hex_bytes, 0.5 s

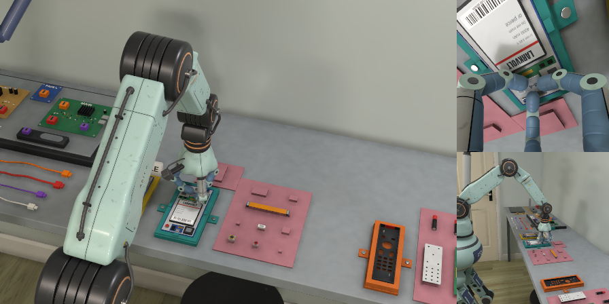R -29 1120 1207, 0 100 0, -26 0 97, 14, tips 0 -15 132, 13 7 132, -13 8 132. Base. Camera 1989, 3 63 77, 100 -4 0

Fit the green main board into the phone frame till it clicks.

7FB8048CC800800800E0C8007FA80D80880881A80080381A800800800
